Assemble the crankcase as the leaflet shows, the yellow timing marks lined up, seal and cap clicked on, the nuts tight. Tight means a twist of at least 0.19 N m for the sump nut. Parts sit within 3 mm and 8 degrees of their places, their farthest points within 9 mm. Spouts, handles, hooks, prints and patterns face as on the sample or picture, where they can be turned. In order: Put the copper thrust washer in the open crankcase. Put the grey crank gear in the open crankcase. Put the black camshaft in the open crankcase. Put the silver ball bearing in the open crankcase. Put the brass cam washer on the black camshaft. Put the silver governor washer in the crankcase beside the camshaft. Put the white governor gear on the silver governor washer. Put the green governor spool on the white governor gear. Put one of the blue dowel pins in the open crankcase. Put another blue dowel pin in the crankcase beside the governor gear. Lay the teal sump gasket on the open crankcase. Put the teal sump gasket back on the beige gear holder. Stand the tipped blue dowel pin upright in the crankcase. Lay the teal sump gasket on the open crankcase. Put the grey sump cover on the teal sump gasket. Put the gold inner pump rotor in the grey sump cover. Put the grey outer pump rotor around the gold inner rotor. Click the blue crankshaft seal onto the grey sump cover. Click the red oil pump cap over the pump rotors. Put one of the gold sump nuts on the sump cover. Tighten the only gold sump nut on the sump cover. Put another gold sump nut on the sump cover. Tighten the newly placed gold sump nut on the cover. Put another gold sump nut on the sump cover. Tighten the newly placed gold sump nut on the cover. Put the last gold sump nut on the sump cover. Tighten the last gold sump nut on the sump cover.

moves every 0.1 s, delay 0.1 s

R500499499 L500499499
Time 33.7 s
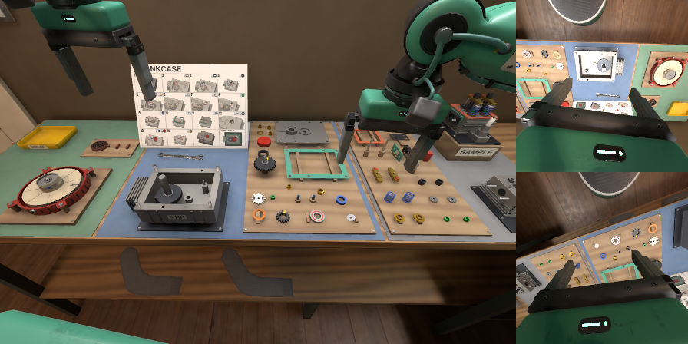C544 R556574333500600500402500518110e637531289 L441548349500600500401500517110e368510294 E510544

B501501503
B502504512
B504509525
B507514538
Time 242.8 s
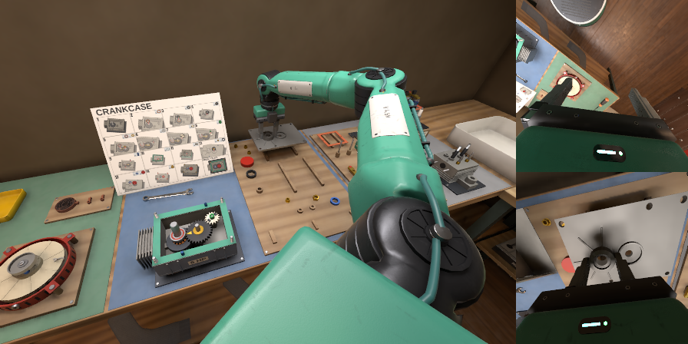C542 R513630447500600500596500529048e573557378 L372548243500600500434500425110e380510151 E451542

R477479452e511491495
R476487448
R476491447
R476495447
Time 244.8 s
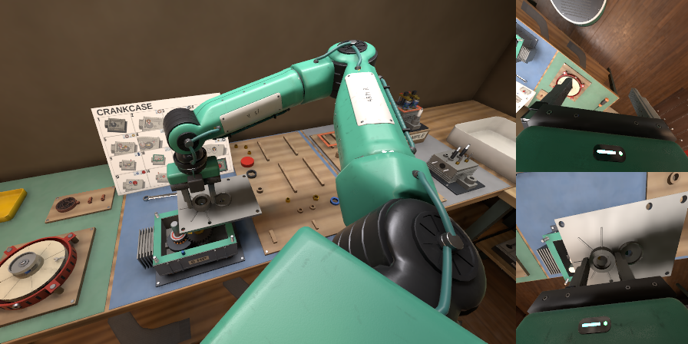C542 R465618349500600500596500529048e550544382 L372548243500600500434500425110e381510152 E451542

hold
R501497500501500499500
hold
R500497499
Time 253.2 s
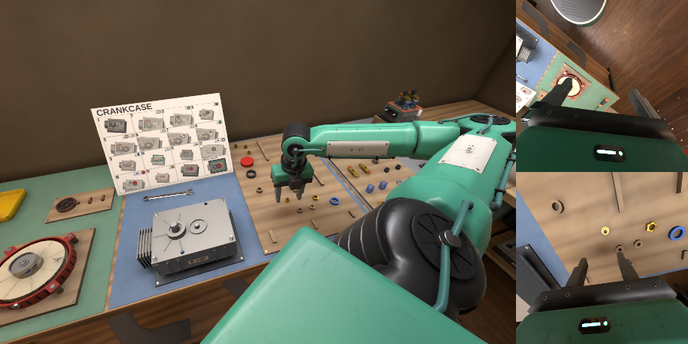C542 R531640373500600500599500517057e619571345 L372548244500600500434500425110e380510152 E451542

R549513520501502500500e522514464
R543511517500502500500e517509471
R535509514e511506479
R524506510
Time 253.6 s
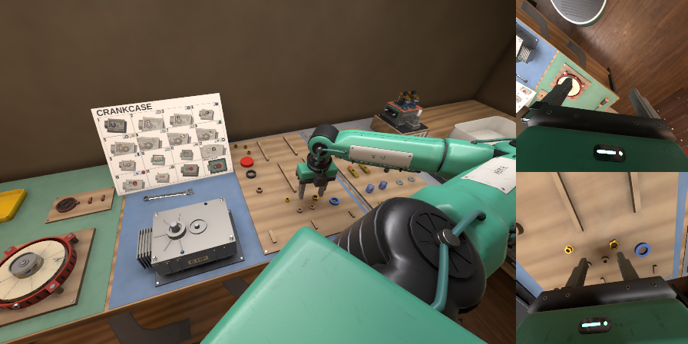C542 R549645381500600500599500514057e627575331 L372548244500600500434500425110e380510152 E451542

R514503506501501499500
hold
hold
R500499499500500500500
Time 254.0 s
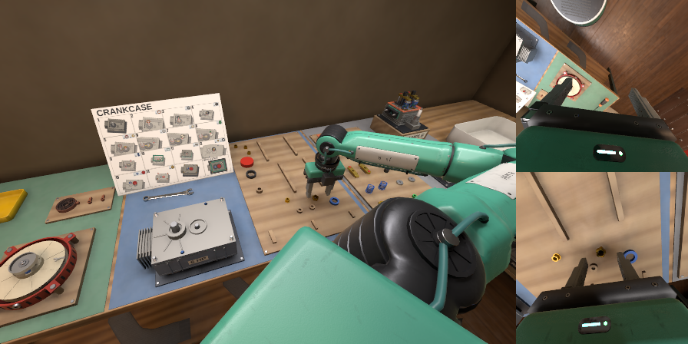C542 R553646382501600500599499513057e628576329 L372548244500600500434500425110e380510152 E451542

hold
hold
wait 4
R500506501500500500479
R499512503500501500500
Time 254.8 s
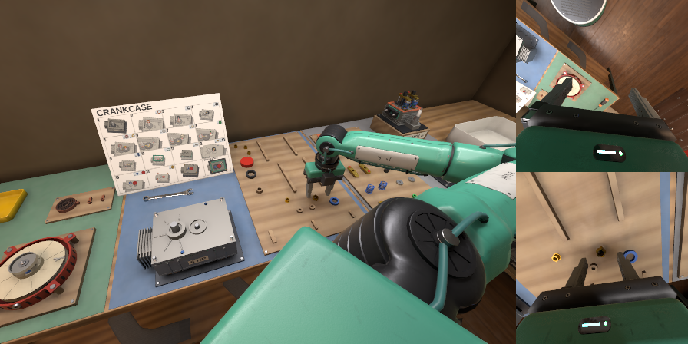C542 R553647382501600500599499513055e628576329 L372548244500600500434500425110e380510152 E451542

R500513503
R500510501
R500505500
hold
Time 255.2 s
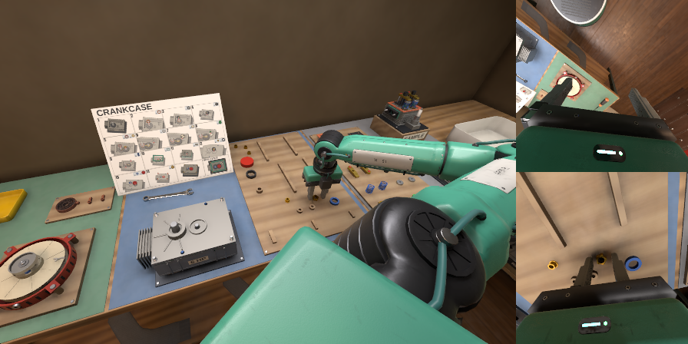C542 R553652384501600500599499513036e626574332 L372548244500600500434500425110e380510152 E451542

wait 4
R500499499
hold
hold
R500499499500500500464
hold
hold
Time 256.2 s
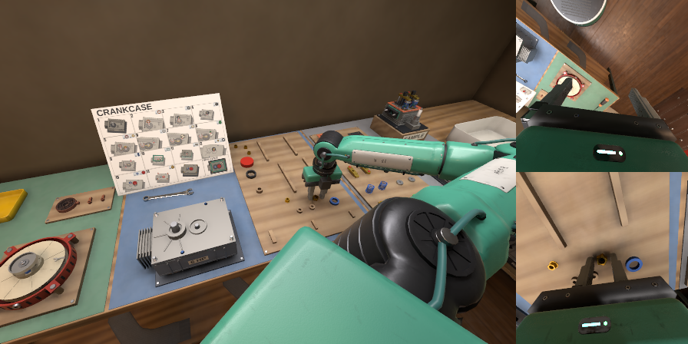C542 R553652384501600500599499513019e626574332 L372548244500600500434500425110e380510152 E451542

R500499499
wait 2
R499491498500498500500e500503499
R496481497500496500500e501504498
R491470495500491500500
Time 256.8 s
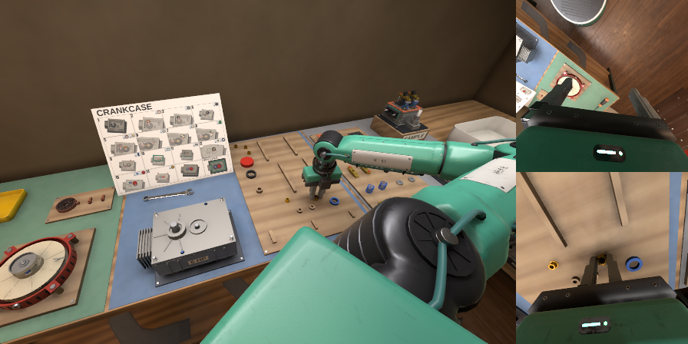C542 R552650383501600500599499514019e627575331 L372548244500600500434500425110e380510152 E451542

R486463492500486500500
R475464487500483500500
R465470482500481500500e487495522
R457478479500480500500e482492530
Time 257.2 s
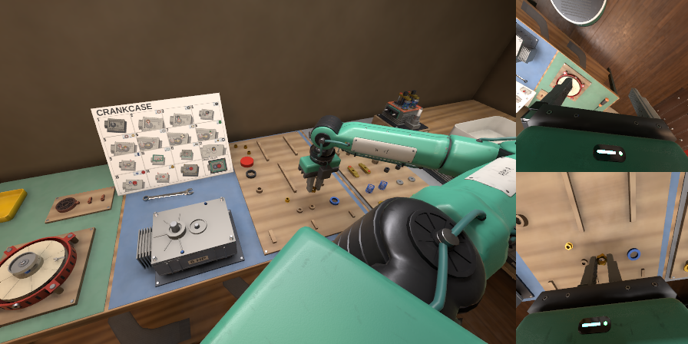C542 R544636380500600500594499534019e624573336 L372548244500600500434500425110e380510153 E451542

R454485478500480500500e477490535
R454490477500481500500
R454490478500481500500
R453491477500481500500
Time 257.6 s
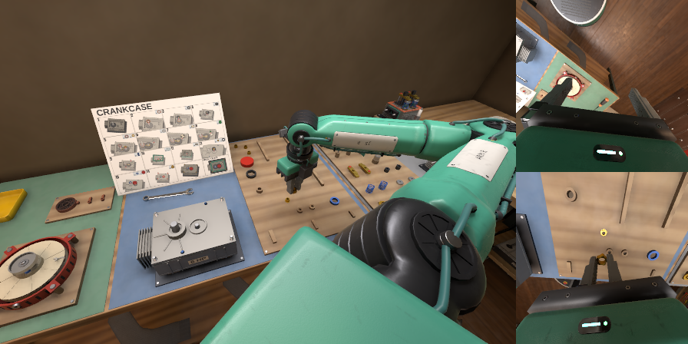C542 R525630371501600501581499559019e613568352 L372548244500600500434500425110e380510152 E451542

R453491477499481501500
R453491477499481501500
R454491477500480500500
R453492477500480500500e445479534
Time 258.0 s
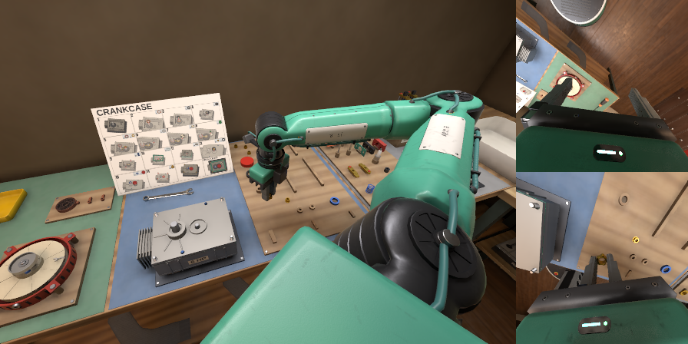C542 R508627363501600500564499577019e600562364 L372548244500600500434500425110e380510152 E451542

R453492477500481501500e442477529
R453492477500481501500
R453493477500480500500
R453496477500480500500
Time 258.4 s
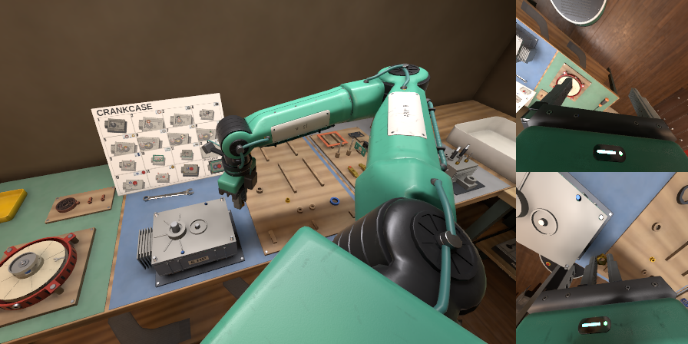C542 R485624353501600501536499593019e570552379 L372548244500600500434500425110e380510152 E451542

R454500478500481501500
R459505480499483501500e446492508
R466509483499486500500
R478508489500490501500
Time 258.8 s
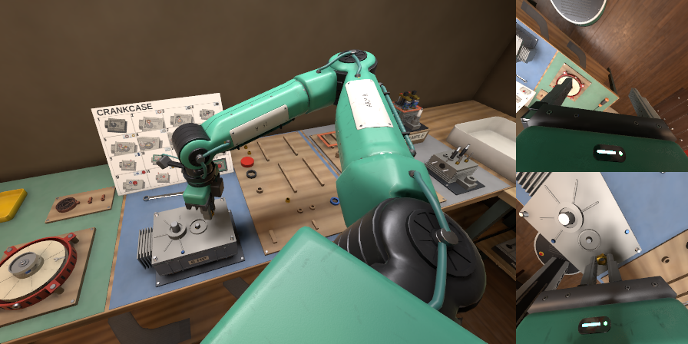C542 R467625345501600500510499599019e546548383 L372548244500600500434500425110e381510152 E451542

R488506494500494501500
hold
R500500499
hold
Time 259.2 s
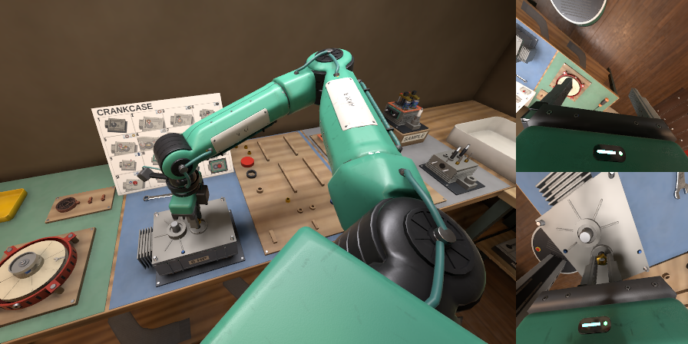C542 R462627343500600500502500600019e542549383 L372548243500600500434500425110e381510152 E451542

hold
hold
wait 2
R502500500
hold
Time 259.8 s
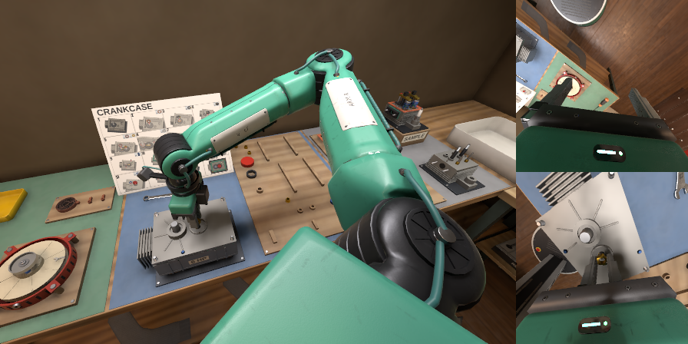C542 R462627343500600500503500600019e542549383 L372548244500600500434500425110e381510152 E451542

hold
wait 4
R500502499
R500505499500499500500
R500507499
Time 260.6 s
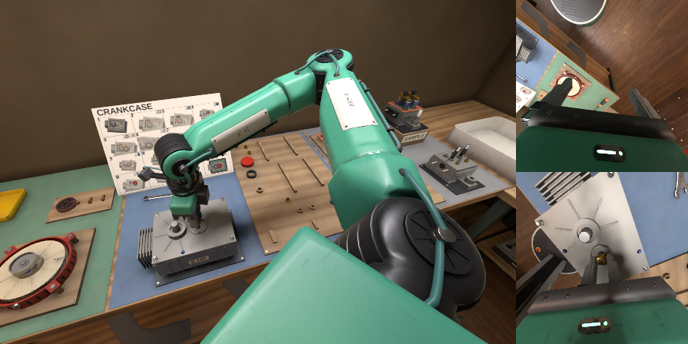C542 R462628343500600500503500600019e542549383 L372548244500600500434500425110e381510152 E451542

R501507500
R501506500
R501505500
hold
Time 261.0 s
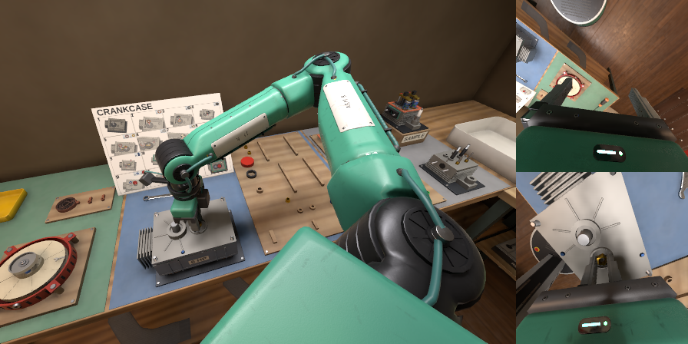C542 R462631343501600500502500600019e541551383 L372548244500600500434500425110e381510152 E451542

hold
R501500499500500500533
hold
hold
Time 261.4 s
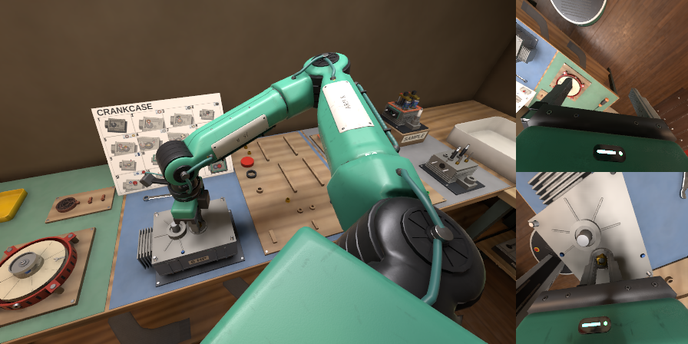C542 R462632343501600500502500600042e541551383 L372548244500600500434500425110e381510152 E451542

hold
hold
hold
R501491501
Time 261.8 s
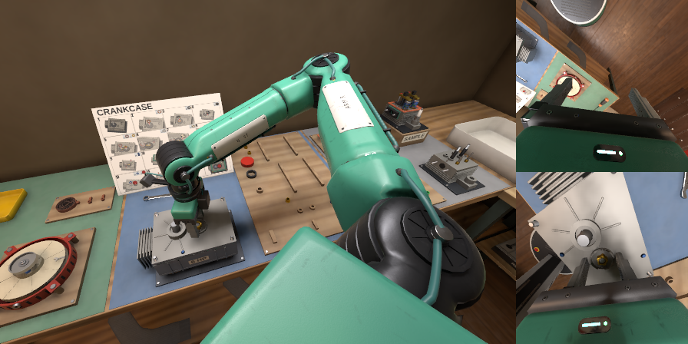C542 R462632343501600500502500600052e541551383 L372548244500600500434500425110e381510152 E451542

R502482502
R504471504500499500500
R506465508500497500500e514485497
R509468516500496500500e520487497
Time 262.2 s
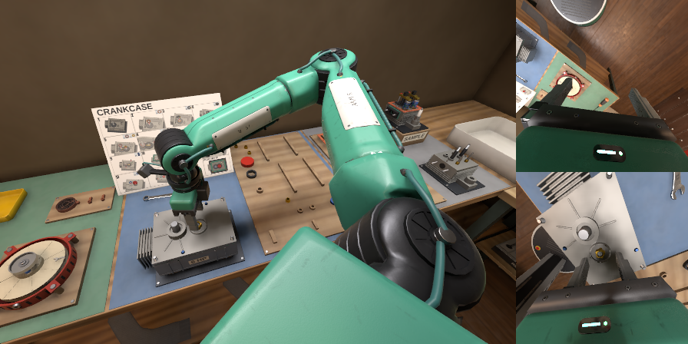C542 R463621345500600500500500600052e546547382 L372548243500600500434500425110e381510152 E451542

R513479525500496500500
R518494535500496500500
R522508542500495500500
R524517545500495500500
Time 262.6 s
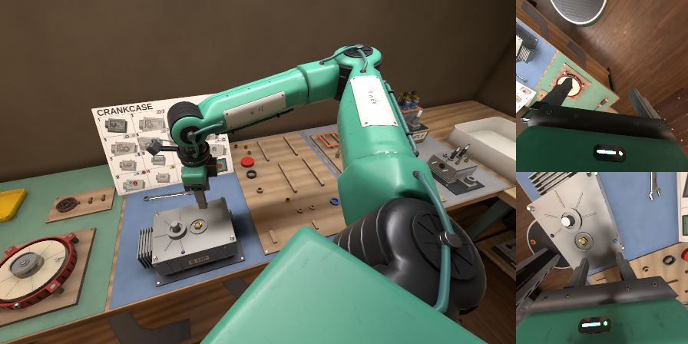C542 R470618358500600500494500600052e559548381 L372548244500600500434500425110e381510152 E451542

R523520546501495500500e529512495
R522521544501495500500e524511495
R522522544501495500500e520511495
R522522544500495500500e519509495
